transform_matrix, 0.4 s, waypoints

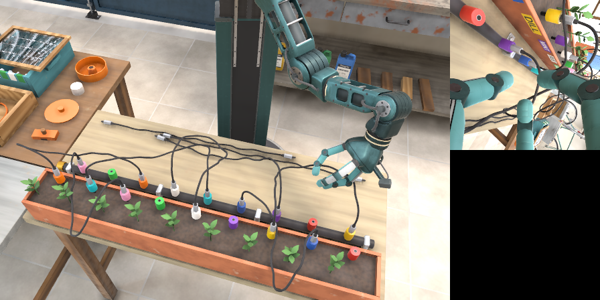R 553 170 181, 24 -76 -61, -15 -65 75, 30, tips 0 -23 152, 21 12 153, -21 12 153. Base. Camera 1106 -78 982, -63 0 -78, 0 100 0
matrix: 0.960 -0.147 0.240 0.553 0.090 -0.649 -0.756 0.170 0.266 0.747 -0.609 0.181; gripper: 0.030; thumb: 0.000 -0.023 0.152; index: 0.021 0.012 0.153; middle: -0.021 0.012 0.153
base: 0.000 0.000 0.000

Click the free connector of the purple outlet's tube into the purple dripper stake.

matrix: 0.829 -0.028 0.558 0.512 0.515 -0.348 -0.783 0.133 0.216 0.937 -0.274 0.232; index: 0.020 0.012 0.153; middle: -0.020 0.011 0.153
